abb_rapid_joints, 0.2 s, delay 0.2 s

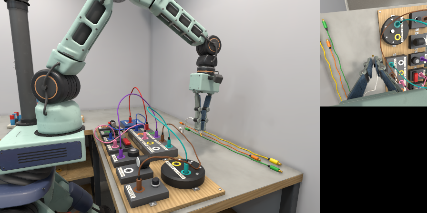R joints 30 29 20 96 -15 62 -102, 491 -139 125, -10 -5 -99, -99 -14 10, 11. Torso joints 303. Base. Camera 86 -690 309, 40 90 -17, 92 -40 1
MoveAbsJ [29.7,28.6,20.2,96.5,-14.9,62.5,-101.7], vmax, fine, tool0;
g_MoveTo 10.6;
Set_torso [302.5];
Set_base [0.0,0.0,0.0];

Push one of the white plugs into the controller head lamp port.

MoveAbsJ [55.8,28.7,28.3,102.6,10.1,75.9,-136.7], vmax, fine, tool0;
g_MoveTo 0.0;
